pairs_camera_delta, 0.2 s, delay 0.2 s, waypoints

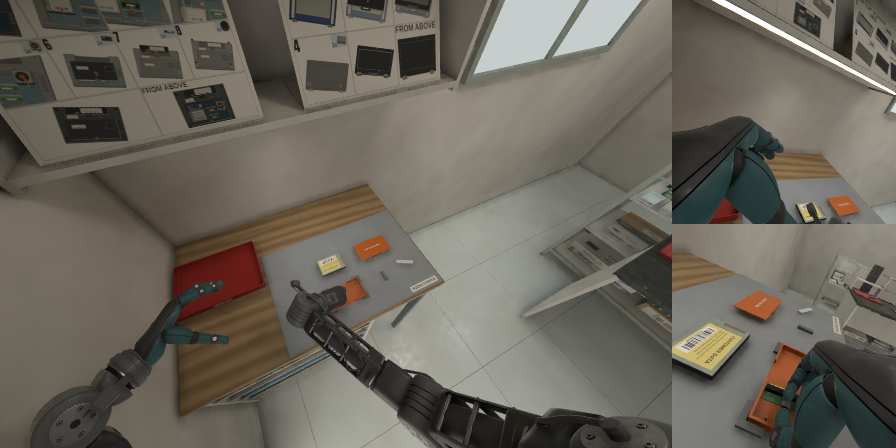R -14 267 817, -7 41 91, 92 -33 22, 3, tips 17 34 107, 18 61 108, 6 43 74, -10 40 66. L -248 186 478, 76 4 65, 35 82 -46, 96, tips 15 12 123, 21 -106 124, 4 -106 125, -13 -107 122. Base. Camera 833, 0 -60 -80

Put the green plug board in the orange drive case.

R: position x=+6 y=-3 z=+1 rotation rx=-0.5 ry=-1.4 rz=-0.2 grip=+14 thumb thumb_x=-1 thumb_y=-10 thumb_z=-1 index index_x=-1 index_y=+10 index_z=-1 middle middle_x=+0 middle_y=+0 middle_z=+0 ring ring_x=+0 ring_y=+0 ring_z=+0 | L: position x=+0 y=+0 z=+0 | base forward=+0 left=+0 turn_left=+0.0
